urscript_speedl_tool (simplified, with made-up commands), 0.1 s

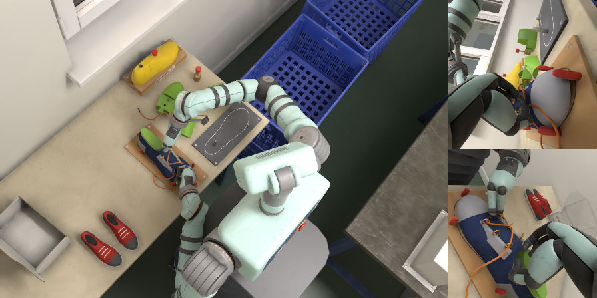R -2 1523 598, -13 98 16, -46 9 -88, 8, tips 14 25 90, 15 54 92, 6 37 62. L 31 1583 507, -51 77 39, -19 34 -92, 0, tips 15 -33 92, 16 -43 92, 6 -38 53. Base. Camera 2436, 12 93 36, 99 -12 0

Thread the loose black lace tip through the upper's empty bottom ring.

right: speedl(in_tool([0.000, 0.000, 0.000, 0.00, 0.00, 0.00]), a=5)
right: rq_move(230)
right: set_thumb([0.000, 0.000, 0.000])
right: set_index([0.000, 0.000, 0.000])
right: set_middle([0.000, 0.000, 0.000])
left: speedl(in_tool([-0.020, -0.016, 0.010, 0.15, -0.48, 0.24]), a=5)
left: rq_move(254)
left: set_thumb([0.000, 0.000, 0.000])
left: set_index([0.000, 0.000, 0.000])
left: set_middle([0.000, 0.000, 0.000])
set_base([0.000, 0.000, 0.00])
